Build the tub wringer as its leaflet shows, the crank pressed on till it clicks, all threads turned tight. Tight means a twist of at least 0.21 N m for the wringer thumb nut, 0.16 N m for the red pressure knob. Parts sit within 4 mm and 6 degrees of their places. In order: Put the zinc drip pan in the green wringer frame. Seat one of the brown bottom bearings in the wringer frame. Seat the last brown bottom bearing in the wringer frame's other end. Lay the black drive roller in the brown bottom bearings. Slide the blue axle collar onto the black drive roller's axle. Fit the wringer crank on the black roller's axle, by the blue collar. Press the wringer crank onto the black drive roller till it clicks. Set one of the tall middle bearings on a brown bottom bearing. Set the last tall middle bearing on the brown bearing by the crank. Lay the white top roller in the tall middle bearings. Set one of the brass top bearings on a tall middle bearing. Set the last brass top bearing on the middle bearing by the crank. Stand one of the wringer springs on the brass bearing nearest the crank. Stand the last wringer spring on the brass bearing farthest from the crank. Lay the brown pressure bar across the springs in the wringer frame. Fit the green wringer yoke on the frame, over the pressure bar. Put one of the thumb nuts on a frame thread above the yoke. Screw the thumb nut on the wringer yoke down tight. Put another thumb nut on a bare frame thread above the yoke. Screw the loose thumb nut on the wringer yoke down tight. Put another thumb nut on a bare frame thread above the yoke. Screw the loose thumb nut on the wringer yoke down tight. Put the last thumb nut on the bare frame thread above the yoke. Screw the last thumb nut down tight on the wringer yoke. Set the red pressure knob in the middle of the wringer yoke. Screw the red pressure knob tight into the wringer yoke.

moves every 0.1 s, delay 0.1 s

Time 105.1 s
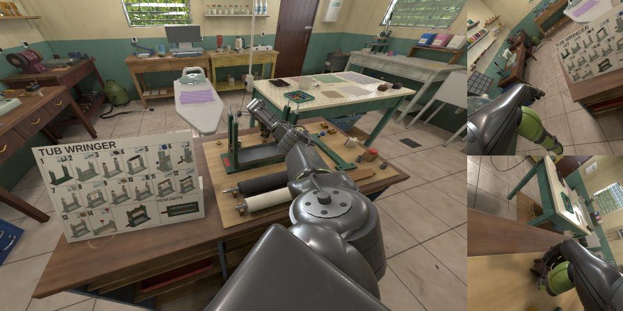C543 R543624432529595487542500591026t515526625i521568626m504567626r487566621l472568609e545575344 L379545224500600500552500415096t515512623i521394624m504394625r487393622l472396602e389545145 E453542

Rt503529489i500485495m500493497
Rt502519494i500488497m500493498
Rt502519493i500487496m501492497
Rt502521492i500485496m501491497
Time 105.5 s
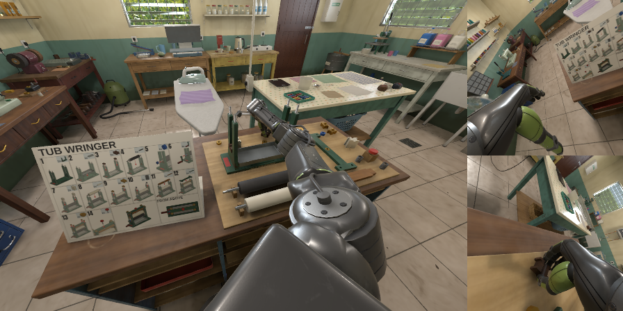C543 R543624432529595487542500591022t515531624i521567625m503568625r487563621l472564609e545575344 L379545224500600500552500415096t515512623i521394624m504394625r487393622l472396602e389545145 E453542

Rt502523492
Ri499484496m500490497r500498500l500499500
R500498499t502522492
R499490498t502521493i499485496r500499500l500499500
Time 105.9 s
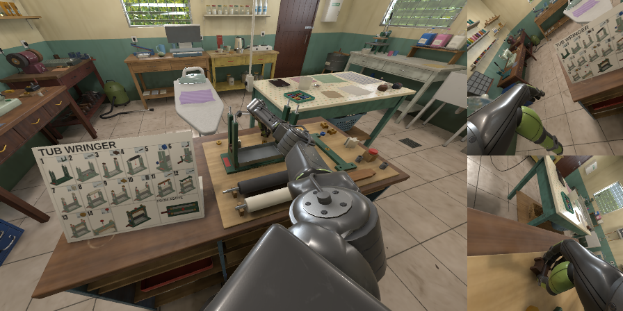C543 R543624432529595487542500591022t515530624i521567625m504567625r487562621l472564609e545575344 L379545224500600500552500415096t515512623i521394624m504394625r487393622l472396602e389545145 E453542

R496479496499497501500t501517494i500488496m500492497
R485473490496489503500t500511497i500491497m500494498
R472472484492481505500t500510497
R463472479490476505500t500512497i500492498
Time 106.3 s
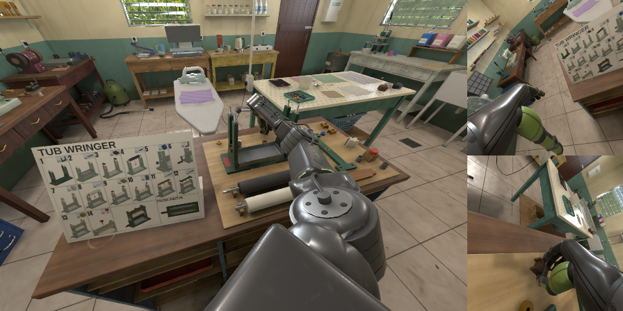C543 R540617430528595486536503593022t515529624i521567625m504567625r487561621l473563609e549573344 L380545224500600500552500415096t515512623i521394624m504394625r487393622l472396602e389545145 E453542

R460472478489474506500t501515496i500491498
R458472477489473506500t501518495i500490498m501494498
R459472477490472506500t501519494i500489497e497491503
R459472476491471506500e495491503
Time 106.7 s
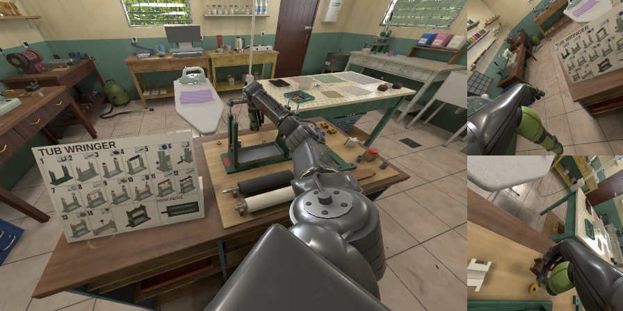C543 R523606422527595481498520598022t515529624i521566625m504566625r487561621l473563609e551570344 L379545224500600500552500415096t515512623i521394624m504394625r487393622l472396602e389545145 E453542

R460472476493471506500t501517495i499490497
R459472476494470506500
R458472476495469505500
R458472475497469506500
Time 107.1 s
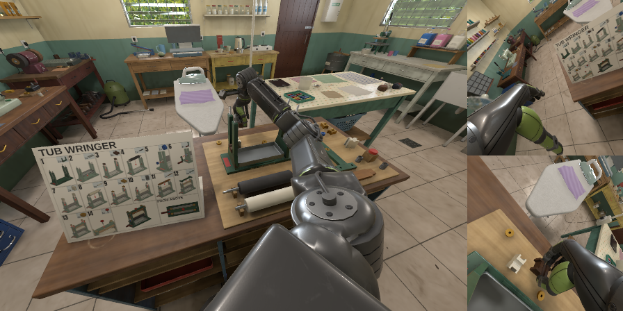C543 R506595412527595482456529585022t514529624i521566625m504567625r487561621l473563609e548568345 L380546224500600500552500415096t515512623i521394624m504394625r487393622l472396602e389545145 E453542

R459472475498469506500t501513496i500492498m500494498
R461473475498469506500t501511497i500493498m500495498
R461472476499469506500t501510497
R461473476501469506500t501513496
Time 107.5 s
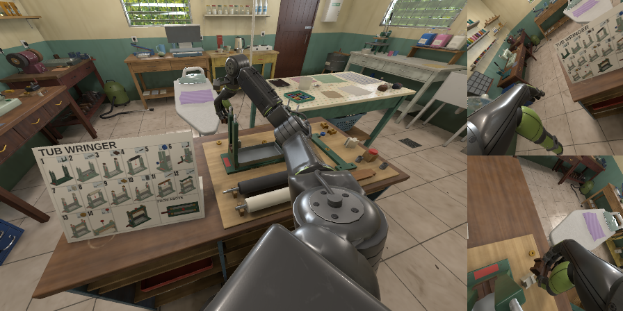C543 R488584402525596491420526554023t514529624i521566625m504566625r487561621l473563609e540565347 L380546224500600500552500415096t515512623i521394624m504394625r487393622l472396602e389545145 E453542

R461473475502469507500t502516495i500491497m500494498
R462473475503469507500t502520494i500489497m500493498
R462473476504468507500t502521494i500488497
R463474477504469508500t502522493m500492498
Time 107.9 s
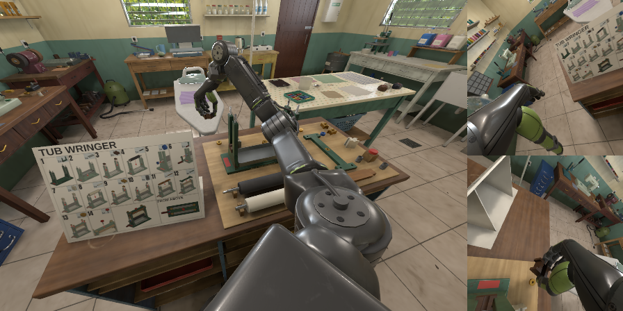C543 R470573393517598504402517512022t515529624i521566625m504566625r487561621l473563609e530562348 L380546224500600500552500415096t515512623i521394624m504394625r487393622l472396602e389545145 E453542

R465475478504470508500t502521493i499487496m500492497
R466475479505470509500t502519494i499488496
R466475479506469510500t501517495i499488497
R467475480506470510500i500489497
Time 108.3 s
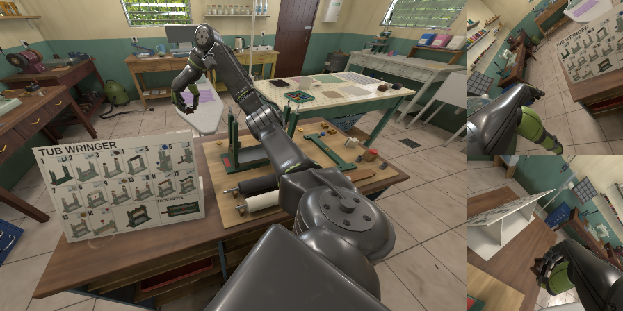C543 R454562384501599515406506467022t515530624i521566625m504566625r487561621l473563609e518557348 L380546224500600500552500415096t515512623i521394624m504394625r487393622l472396602e390545145 E453542

R469476481505471509500t501516495m501493498
R475481484505476508500i500490497
R482486489504483506500t501515496
R491492494502491503500
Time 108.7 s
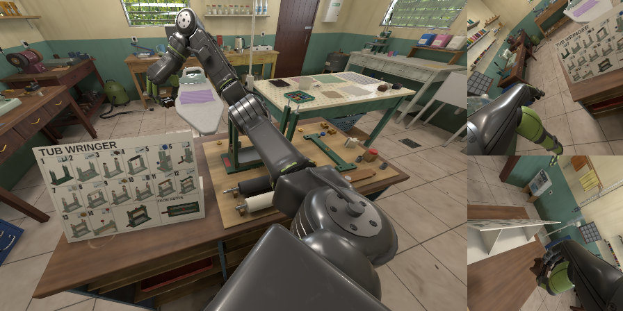C543 R439553377480596519427498431022t515529624i521566625m504566625r487561621l473563609e506549345 L380546224500600500552500415096t515512623i521394624m504394625r487393622l472396602e390545145 E453542

Rt500510497i499494498m500495498
hold
hold
R502499500t501512497i500493499
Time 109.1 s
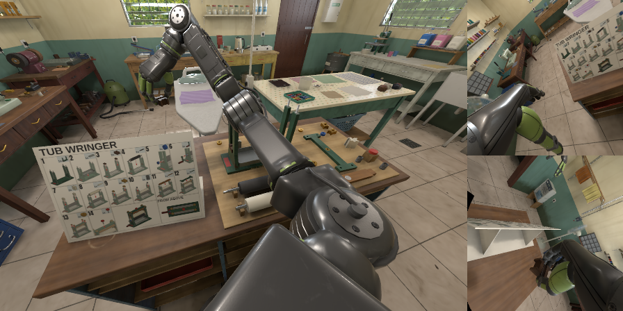C543 R436551375476595518433498425023t515528624i521566625m504566625r487561621l473563609e503546344 L380546224500600500552500415096t515512623i521394624m504394625r487393622l472396602e390545145 E453542

Rt501514496i500492498m500495498
R503499500t501515496
hold
R503500500t501514496
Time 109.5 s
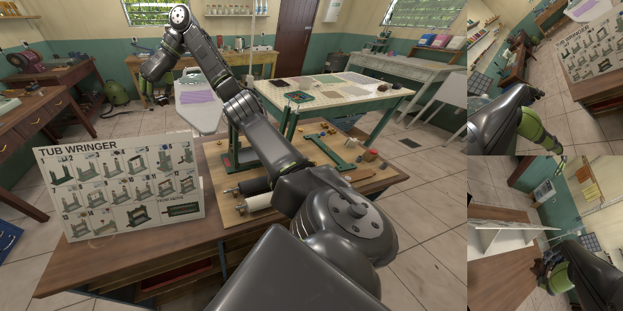C543 R437551375476595518433498426022t515528624i521566625m504566625r487561621l473563609e503546344 L380546224500600500552500415096t515512623i521394624m504394625r487393622l472396602e390545145 E453542

hold
hold
hold
B498496491
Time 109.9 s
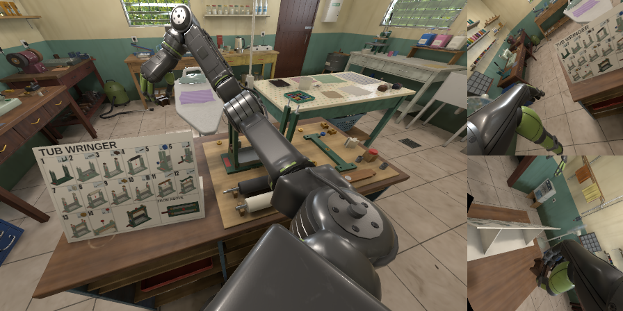C543 R437551375476595518433498426022t515528624i521566625m504566625r487561621l473563609e503547344 L380546224500600500552500415096t515512623i521394624m504394625r487393622l472396602e390545145 E453542

B495488475
B491479457
B487473445
B486471440
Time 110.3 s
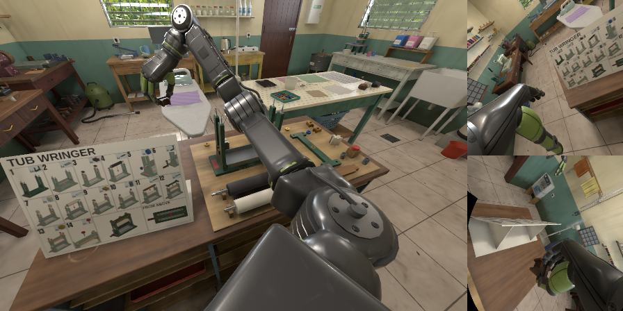C542 R438551376477595519433498426022t515528624i521566625m504566625r487561621l473563609e502547344 L381546225500600500552500415096t515512623i521394624m504394625r487393622l472396602e392545143 E453542

B487473443
B489478453
B493485469
B497493486
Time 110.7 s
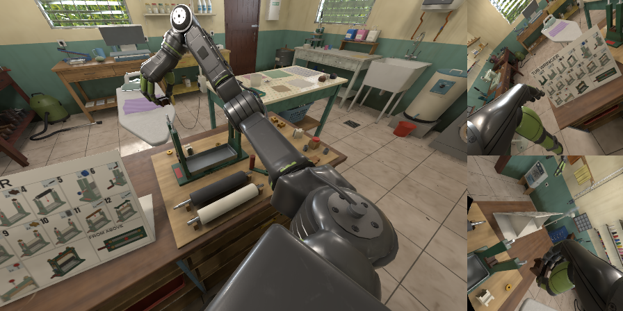C543 R437551375476595518433497426022t515528624i521566625m504566625r487561621l473563609e500547342 L380545224499600499552500415096t515512623i521394624m504394625r487393622l472396602e388545142 E453542

B499494487
B498487472
R504499502 B496478454
B494471443
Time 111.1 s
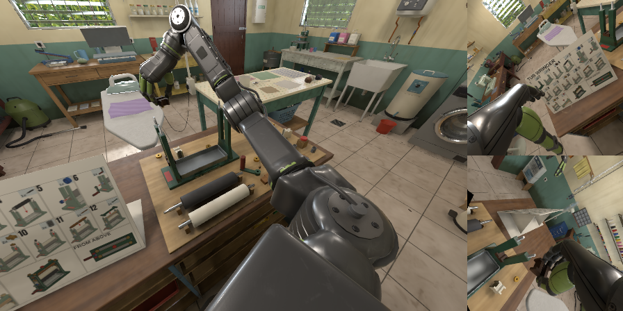C542 R437551376477596519433499426022t515528624i521566625m504566625r487561621l473563609e502547345 L380547225501600500552500415096t515512623i521394624m504394625r487393622l472396602e393546144 E453542

B494468440
B494470443
B495477455
B497486471
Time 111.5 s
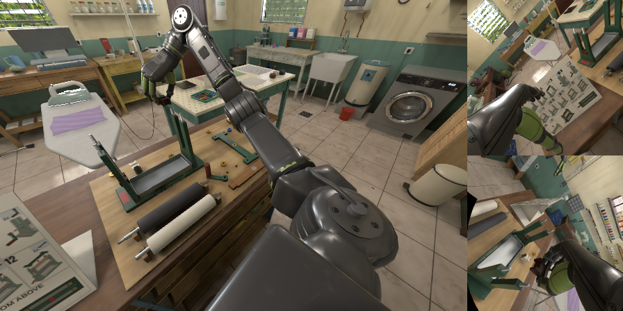C543 R437551375476595518433497426022t515528624i521566625m504566625r487561621l473563609e499546341 L380545224499600499552500415096t515512623i521394624m504394625r487393622l472396602e388545141 E453542

hold
hold
hold
hold
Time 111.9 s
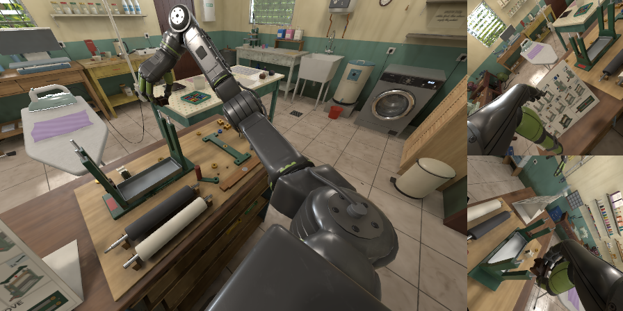C543 R436551375476595519433498426022t515528624i521566625m504566625r487561621l473563609e503547344 L379546224500600500553500415096t515512623i521394624m504394625r487393622l472396602e390546145 E453542

hold
hold
hold
hold
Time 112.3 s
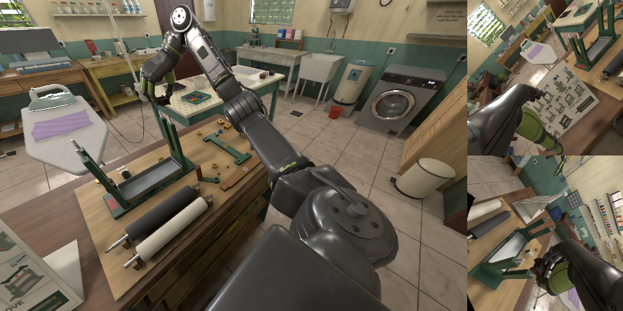C543 R437551375476595518433498426022t515528624i521566625m504566625r487561621l473563609e503546343 L380546224500600500552500415096t515512623i521394624m504394625r487393622l472396602e389545145 E453542

hold
hold
E505500
E524500
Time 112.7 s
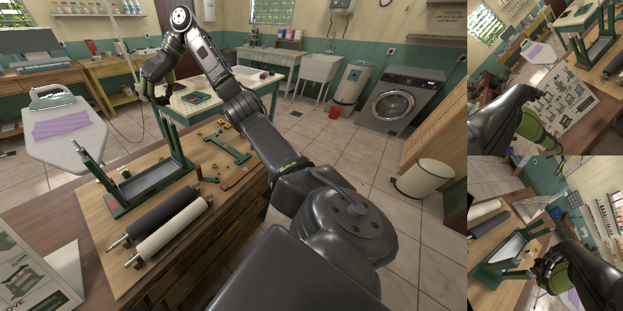C543 R437551375477595518433498426022t515528624i521566625m504566625r487561621l473563609e504547344 L380546224500600500552500415096t515512623i521394624m504394625r487393622l472396602e390545145 E453542

E553500
E580500
E590500
E578500
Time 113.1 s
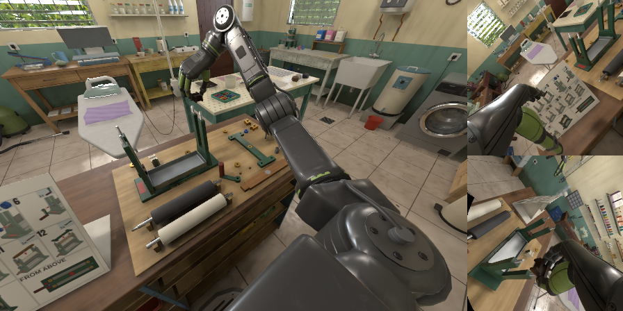C543 R472551385481595523418498443022t515528624i521566625m504566625r487561621l473563609e530547339 L382546250500600500532500405096t515512623i521394624m504394625r487393622l472396602e374545171 E467542

hold
hold
hold
hold
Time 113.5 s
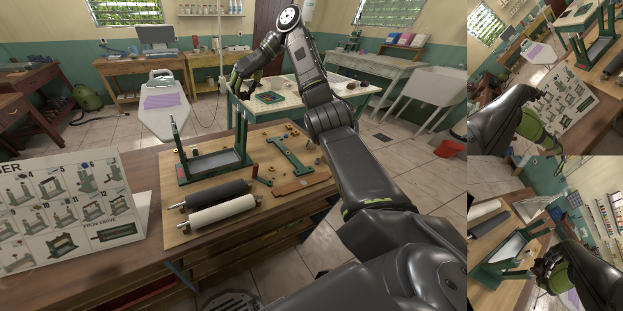C543 R507551386487595527408498462022t515528624i521566625m504566625r487561621l473563609e553546329 L390546274500600500511500401096t515512623i521394624m504394625r487393622l472396602e365545198 E479542

hold
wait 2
R498506498500500499500
R495514497499500497500
R495519498
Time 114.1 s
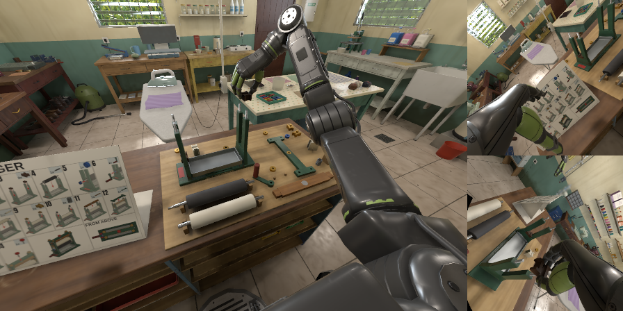C543 R507552386487595527407498462022t515528624i521566625m504566625r487561621l473563609e553547329 L390546275500600500510500401096t515512623i521394624m504394625r487393622l472396602e365545199 E479542

R497520498500500499500
R500519499
R502516499
R502508498
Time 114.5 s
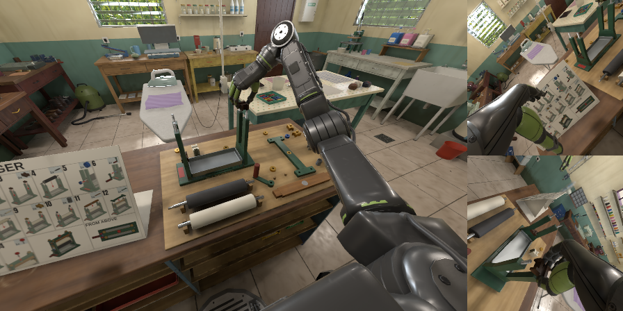C543 R505561386490596526407501462022t515528624i521566625m504566625r487561621l473563609e554554329 L390546275500600500510500401096t515512623i521394624m504394625r487393622l472396602e365545199 E479542

R501502498
hold
hold
R501505499
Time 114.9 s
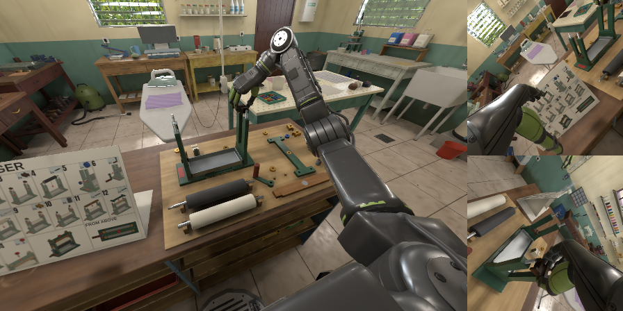C543 R505563385490596526407500462022t515528624i521566625m504566625r487561621l473563609e555556329 L390546275500600500510500401096t515512623i521394624m504394625r487393622l472396602e365545199 E479542

R501510499
R501512499500500501500
R501510499
R502506499
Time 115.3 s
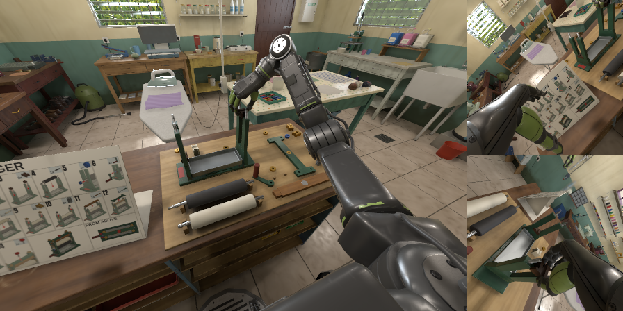C543 R505567385489596526407500462022t515528624i521566625m504566625r487561621l473563609e556559329 L390546275500600500510500401096t515512623i521394624m504394625r487393622l472396602e365545199 E479542

Rt500514497m501494498
hold
hold
R501505498503500501500
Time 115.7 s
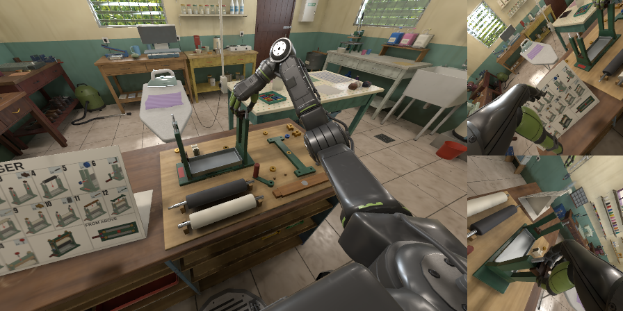C543 R505569385489596526407500462023t514528624i521566625m505566625r487561621l473563609e557560328 L390546275500600500510500401096t515512623i521394624m504394625r487393622l472396602e365545199 E479542

R501510498507501503500t501513496i500493498
R501510497513501505500
R502505496518500507500t501512497i500494499m500495498
R503504496520499508500t500513497i500493499
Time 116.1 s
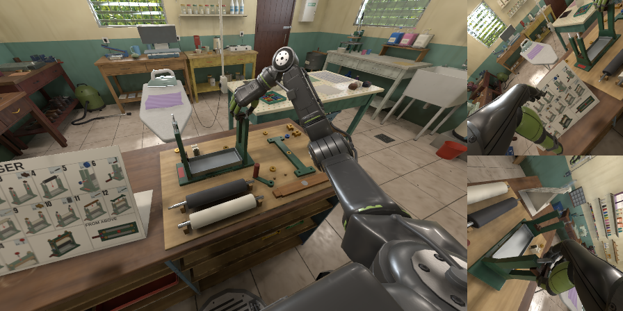C543 R505572385485590540407501463023t515528624i521566625m505566625r487561621l473563609e561568326 L390546275500600500510500401096t515512623i521394624m504394625r487393622l472396602e365545199 E479542

R503505496520500508500t501516496i500492498m500494498
R502505497520500508500t501513496i499493498
R502505497520500508500t501511497
R503505497520500508500i499494498m500495498
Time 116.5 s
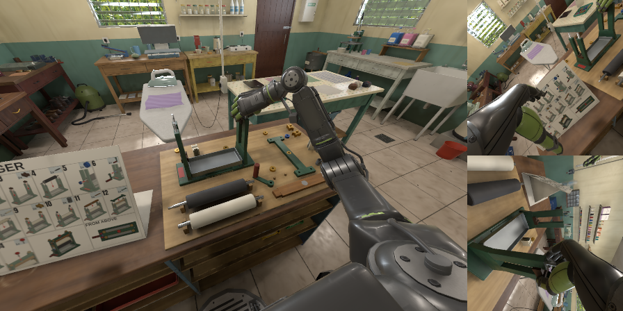C543 R505574385475572564407501463022t515529624i521566625m505566625r487561621l473563609e572580320 L390546275500600500510500401096t515512623i521394624m504394625r487393622l472396602e365545199 E479542

R503506497520500508500
R502507497520500508500
R502510498519500507500
R502518498513500505500t501513497i500493499m500495498
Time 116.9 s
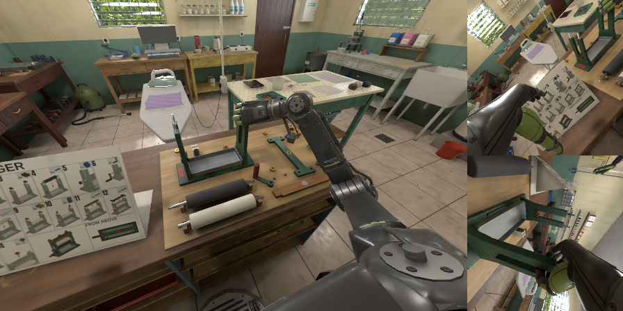C543 R505576385468547582407501463022t514528624i520566625m505566625r487561621l473563609e579592311 L390546275500600500510500401096t515512623i521394624m504394625r487393622l472396602e365545199 E479542

R502527499506500502500t502515496i500492498m500494498r500498499
R502531499t501513497
R502531499i500493498r500499500
R502531500i500492498
